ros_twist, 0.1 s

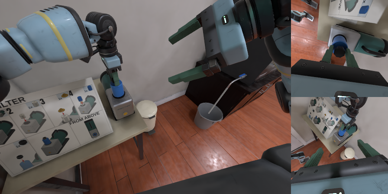R 424 -138 1184, 49 60 -64, 87 -26 42, 110. L 605 38 1011, 0 0 -100, 95 31 0, 39. Base. Head -12 46. Camera 196 -17 1303, 68 -14 -72, -21 -98 0

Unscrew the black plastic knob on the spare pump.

right_twist: {linear: {x: 0.000, y: 0.000, z: 0.000}, angular: {x: 0.00, y: 0.00, z: 0.00}}
right_gripper: {position: 0.110}
left_twist: {linear: {x: 0.000, y: 0.004, z: 0.000}, angular: {x: 0.00, y: 0.00, z: 0.00}}
left_gripper: {position: 0.043}
cmd_vel: {linear: {x: 0.000, y: 0.000}, angular: {z: 0.00}}
head: {pan: 0.00, tilt: 0.00}
